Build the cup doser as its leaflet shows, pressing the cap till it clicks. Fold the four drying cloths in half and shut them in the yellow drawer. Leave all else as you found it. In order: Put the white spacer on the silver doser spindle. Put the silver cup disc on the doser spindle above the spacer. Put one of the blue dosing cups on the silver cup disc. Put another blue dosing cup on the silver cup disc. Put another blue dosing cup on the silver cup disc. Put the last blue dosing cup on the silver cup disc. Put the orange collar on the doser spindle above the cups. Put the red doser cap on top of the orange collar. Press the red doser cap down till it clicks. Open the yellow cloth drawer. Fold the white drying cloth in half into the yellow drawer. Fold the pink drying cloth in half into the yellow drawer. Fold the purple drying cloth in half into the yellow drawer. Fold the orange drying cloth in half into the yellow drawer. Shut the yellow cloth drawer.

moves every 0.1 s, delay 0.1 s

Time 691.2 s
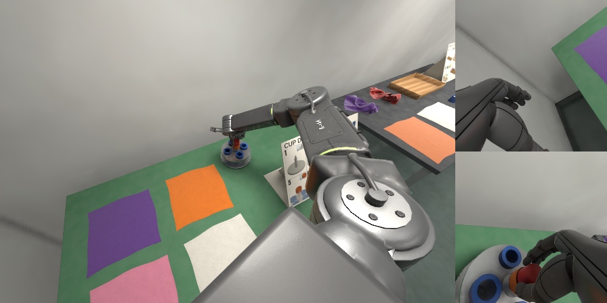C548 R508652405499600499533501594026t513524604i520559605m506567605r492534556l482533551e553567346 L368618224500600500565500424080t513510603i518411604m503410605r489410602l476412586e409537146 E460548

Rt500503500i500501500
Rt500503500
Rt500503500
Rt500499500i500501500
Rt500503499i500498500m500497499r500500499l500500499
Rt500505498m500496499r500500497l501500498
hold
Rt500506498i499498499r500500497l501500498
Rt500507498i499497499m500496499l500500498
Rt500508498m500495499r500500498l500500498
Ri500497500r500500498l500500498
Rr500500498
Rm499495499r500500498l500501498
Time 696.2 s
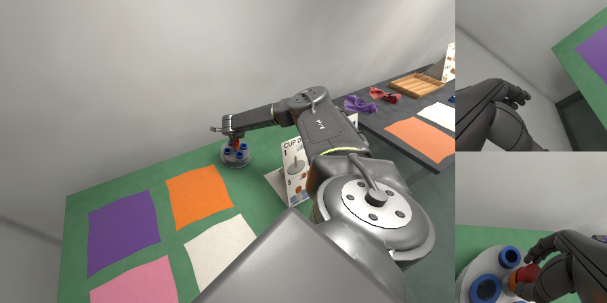C548 R508652405499600499533501594037t513519605i520565605m505572606r491535548l482534544e553566346 L368618224500600500565500424080t513510603i518411604m503410605r489410602l476412586e409537146 E460548

Ri500505500m500503499
R501499499m500498500r500500503l500500502
Rm500497500r500500502l500500501
Rt500499500m500496500l500500501
Rm500496500r500500502
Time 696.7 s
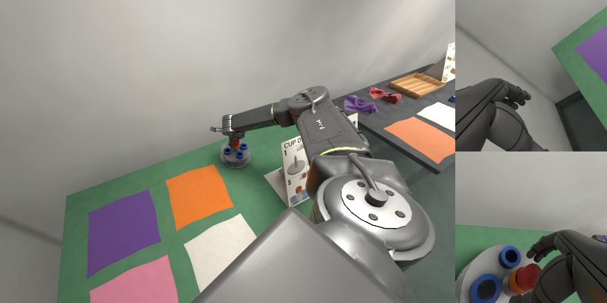C548 R508652405499600499533501594055t513506605i520573605m505576605r491534554l482534549e553566346 L368618224500600500565500424080t513510603i518411604m503410605r489410602l476412586e409537146 E460548

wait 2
R501491499
R501482499l500499501
R501472499
R501466499500499500500
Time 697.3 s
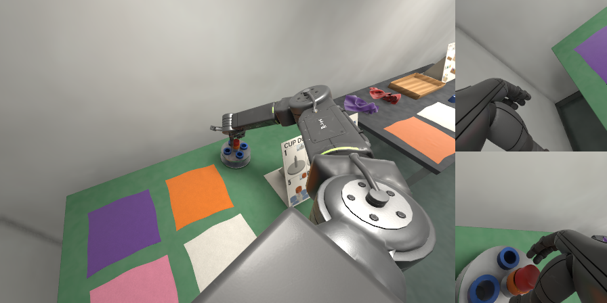C548 R508650405499600499533501594054t513506605i520573605m505573605r491534555l482533549e554565346 L368618224500600500565500424080t513510603i518411604m503410605r489410602l476412586e409537146 E460548

R500468496500496500500l501500500
R497474492500492500500
R492483482500487500500
R487488472500484500500
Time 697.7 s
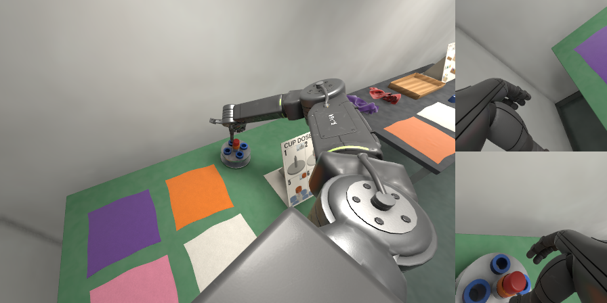C548 R507640404499600499529501596054t513506605i520573605m505573605r491534555l482533550e559561345 L368618224500600500565500424080t513510603i518411604m503410605r489410602l476412586e409537146 E460548

R481491462500483500500
R477492456500482500500
R474494456500482500500
R473495459500481500500
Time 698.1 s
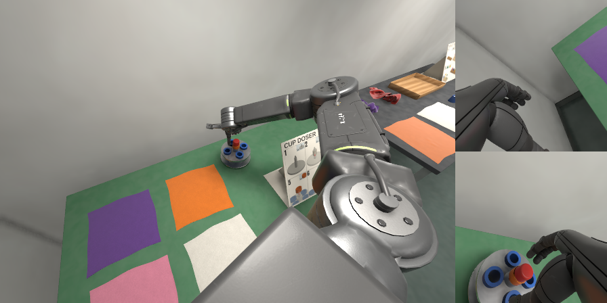C548 R502636393499600500511500599054t513506605i520573605m505573605r491534555l482533550e563559344 L368618224500600500565500424080t513510603i518411604m503410605r489410602l476412586e409537146 E460548

R472496464500481500500
R472496467500481500500e492496503
R472496469500482500500
R473496470500482500500
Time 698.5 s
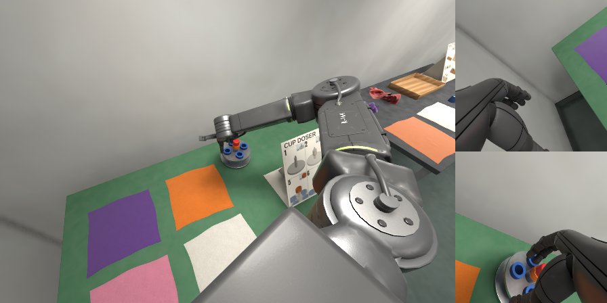C548 R493635381500600500490500599054t513506605i520573605m505573605r491534555l482533550e563559344 L368618224500600500565500424080t513510603i518411604m503410605r489410602l476412586e409537146 E460548

R473496471500482500500
R473496471499482500500
R472496471499481500500
R472497472499482501500
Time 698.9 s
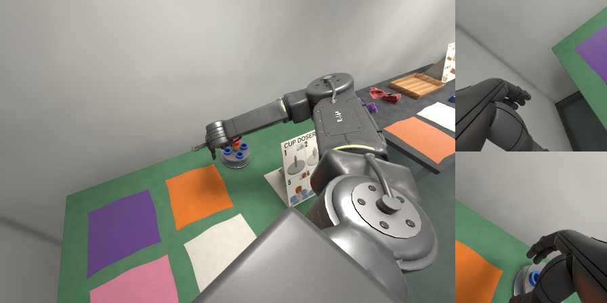C548 R483634371500600501470500595054t513506605i520573605m505573605r491534555l482533550e560558345 L368618224500600500565500424080t513510603i518411604m503410605r489410602l476412586e409537146 E460548

R473498474500483501500
R476498476500484500500
R480499480500487500500
R485499485500490500500
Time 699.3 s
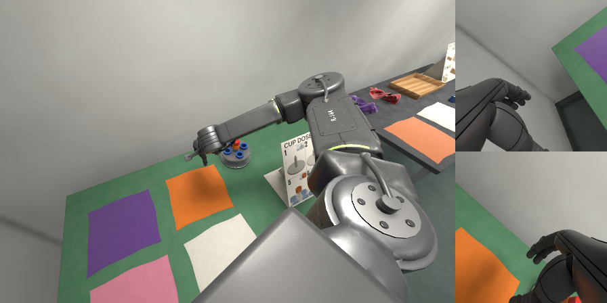C548 R474633362500600500451500587054t513506605i520573605m505573605r491534555l482533550e555558346 L368618224500600500565500424080t513510603i518411604m503410605r489410602l476412586e409537146 E460548

hold
R497499496
hold
hold
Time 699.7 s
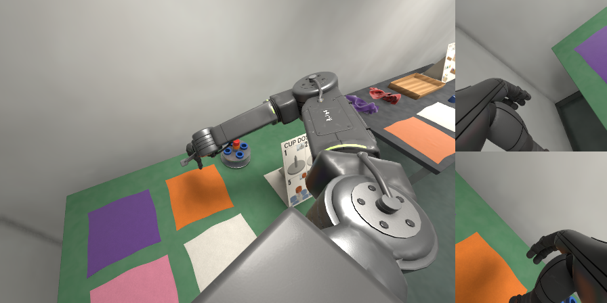C548 R470633359500600500444500583054t513506605i520573605m505573605r491534555l482533550e553558347 L368618224500600500565500424080t513510603i518411604m503410605r489410602l476412586e409537146 E460548

hold
E504499
E519499
E542498
E570497
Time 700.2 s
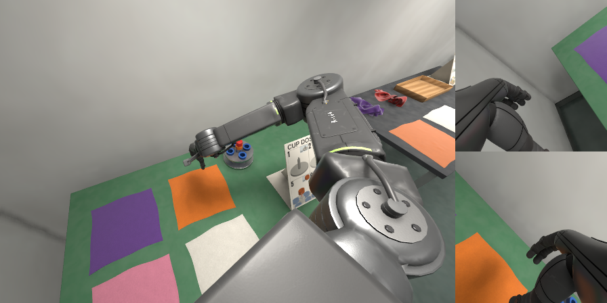C548 R475633360500600500447500585054t513506605i520573605m505573605r491534555l482533550e557558345 L367618229500600500562500421080t513510603i518411604m503410605r489410602l476412586e406537150 E462548

E596495
E620494
E641493
E657493
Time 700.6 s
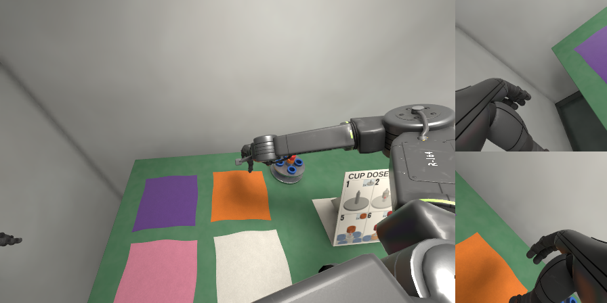C547 R529633359500600500486500599054t513506605i520573605m505573605r491534555l482533550e598558312 L377619284500600500524500403080t513510603i518411604m503410605r489410602l476412586e380538196 E486547

E668492
E674492
E675492
E670492
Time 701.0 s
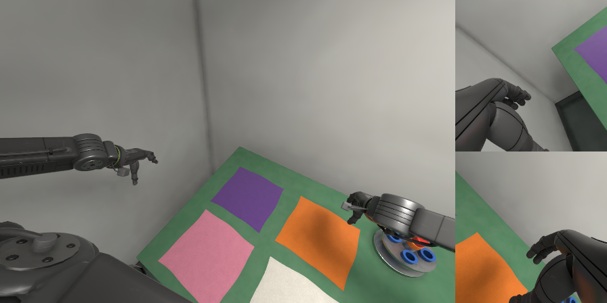C545 R598634319500600500547500588054t513506605i520573605m505573605r491534555l482533550e625559240 L431619347500600500463500407080t513510603i518411604m503410605r489410602l476412586e381538274 E522545

E659492
E644493
E624494
E600495
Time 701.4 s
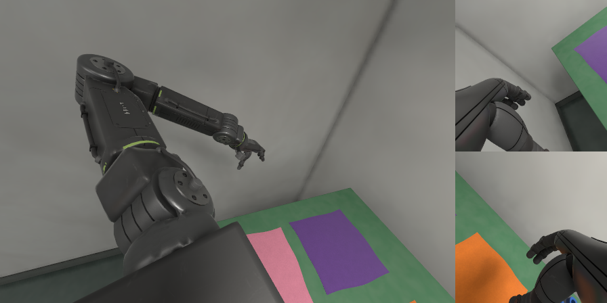C543 R630634235500600500593500536054t513506605i520573605m505573605r491534555l482533550e600560157 L522620365500600500411500454080t513510603i518411604m503410605r489410602l476412586e437539342 E563543

E573497
E545498
hold
hold
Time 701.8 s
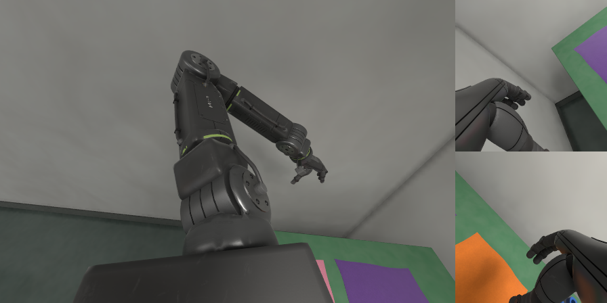C542 R622634188500600500600500500054t513506605i520573605m505573605r491534555l482533550e566560126 L568620349500600500401500489080t513510603i518411604m503410605r489410602l476412586e481539358 E584542

hold
hold
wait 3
E489501
E466503
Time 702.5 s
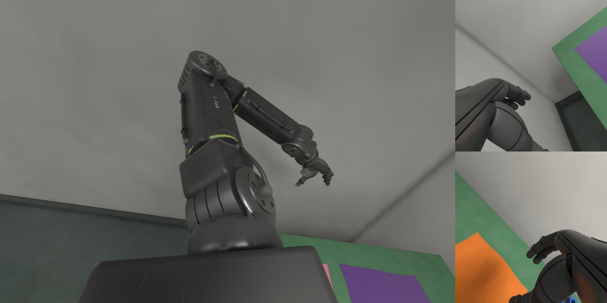C542 R621634184500600500600500497054t513506605i520573605m505573605r491534555l482533550e563560124 L572620346500600500400500492080t513510603i518411604m503410605r489410602l476412586e485539358 E586542

E436506
E404510
E376512
E356514
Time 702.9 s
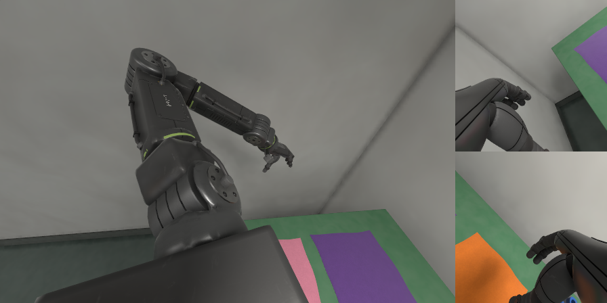C543 R629634212500600500598500519054t513506605i520573605m505573605r491534555l482533550e585559141 L545620359500600500404500470080t513510603i518411604m503410605r489410602l476412586e457539352 E573543

E345515
E344516
E352515
E370513
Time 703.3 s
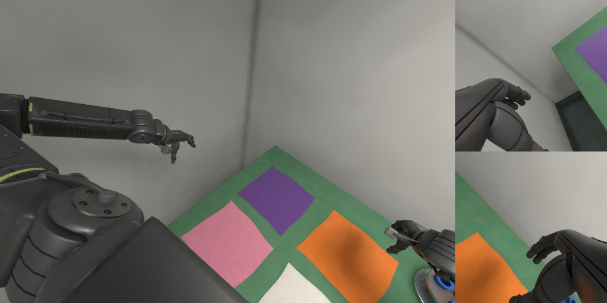C547 R610633302500600500561500579054t513506605i520573605m505573605r491534555l482533550e625558220 L450619357500600500448500414080t513510603i518411604m503410605r489410602l476412586e389537293 E532547

E397510
E430507
hold
hold
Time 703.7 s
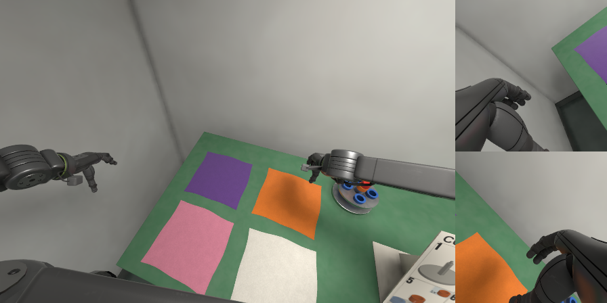C550 R571632342500600500522500598054t513506605i520573605m505573605r491534555l482533550e619558274 L403618324500600500489500401080t513510603i518411604m503410605r489410602l476412586e375537241 E507550

hold
hold
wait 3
B499500500
B494500499
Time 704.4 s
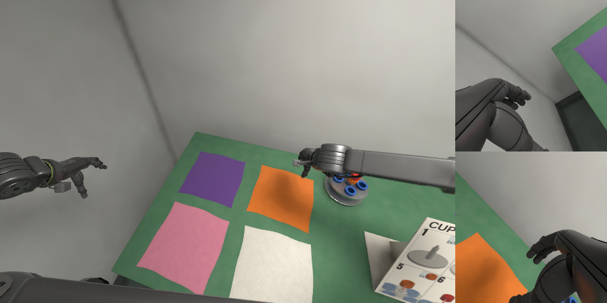C550 R567632345500600500518500598054t513506605i520573605m505573605r491534555l482533550e618558278 L400618321500600500492500400080t513510603i518411604m503410605r489410602l476412586e374537237 E505550

B486500497
B479499495
B472499494
B464499493
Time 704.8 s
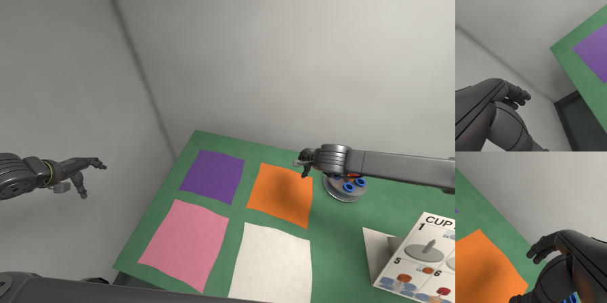C550 R567632344500600500518500598054t513506605i520573605m505573605r491534555l482533550e618557276 L400618320500600499492500400080t513510603i518411604m503410605r489410602l476412586e375536235 E505550

B457499492
B452499490
B447499489
B442499488
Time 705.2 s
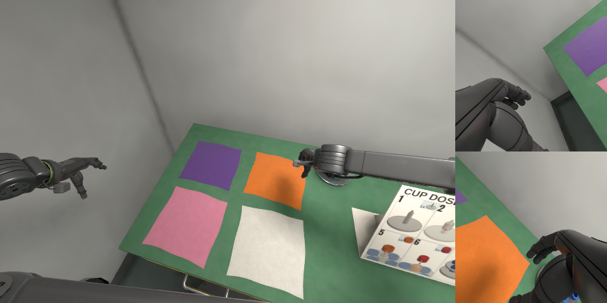C550 R567632344500600500518500598054t513506605i520573605m505573605r491534555l482533550e618557277 L400618321500600500492500400080t513510603i518411604m503410605r489410602l476412586e374536236 E505550

B437499487
R500499498 B434499486
B431498486
B429498486
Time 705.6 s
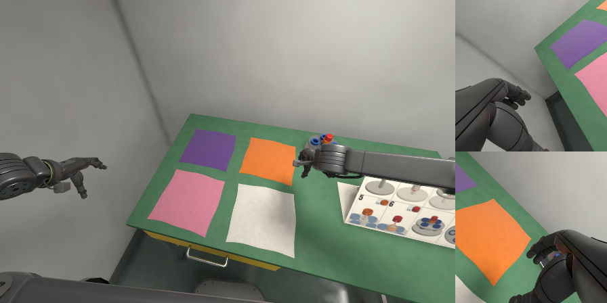C550 R567632344500600500518500598054t513506605i520573605m505573605r491534555l482533550e618557273 L400618321500600500492500400080t513510603i518411604m503410605r489410602l476412586e374536233 E505550

B428499485
B428499485
B428499485
B429499486
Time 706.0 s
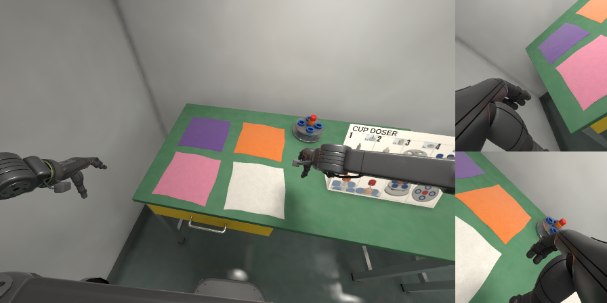C550 R567632345500600500518500598054t513506605i520573605m505573605r491534555l482533550e617558278 L400618321500600500492500400080t513510603i518411604m503410605r489410602l476412586e374537237 E505550

B432499486
B435499486
B438499487
B443498488
